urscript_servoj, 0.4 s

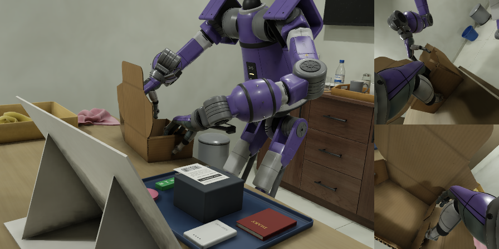R joints 61 24 -54 110 14 -95 63, 497 -59 88, -2 1 -100, 99 -13 -2, 75, tips 15 2 125, 21 93 125, 4 91 125, -12 92 121. L joints 66 50 -62 77 125 -52 -114, 517 170 39, 37 -32 -87, 20 94 -26, 22, tips 15 -31 124, 21 -67 125, 4 -67 126, -13 -64 121. Torso joints 459. Base. Camera 1156 1148 417, -56 -79 -25, -82 57 4
servoj([1.0645, 0.4250, -0.9491, 1.9259, 0.2464, -1.6593, 1.1060]) # right
rq_move(56) # right
set_thumb([0.015, 0.002, 0.125]) # right
set_index([0.021, 0.093, 0.125]) # right
set_middle([0.004, 0.091, 0.125]) # right
set_ring([-0.012, 0.092, 0.121]) # right
servoj([1.1579, 0.8722, -1.0815, 1.3458, 2.1795, -0.9141, -1.9897]) # left
rq_move(198) # left
set_thumb([0.015, -0.031, 0.124]) # left
set_index([0.021, -0.067, 0.125]) # left
set_middle([0.004, -0.067, 0.126]) # left
set_ring([-0.013, -0.064, 0.121]) # left
set_torso([0.459])
set_base([0.000, 0.000, 0.0000])

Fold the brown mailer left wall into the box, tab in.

servoj([1.0640, 0.4231, -0.9494, 1.9101, 0.2583, -1.6587, 1.0996]) # right
set_index([0.021, 0.093, 0.126]) # right
servoj([1.1605, 0.8698, -1.0826, 1.3413, 2.1785, -0.9163, -1.9875]) # left
rq_move(255) # left
set_thumb([0.016, -0.040, 0.122]) # left
set_index([0.020, -0.062, 0.124]) # left
set_middle([0.004, -0.062, 0.124]) # left
set_ring([-0.013, -0.062, 0.121]) # left
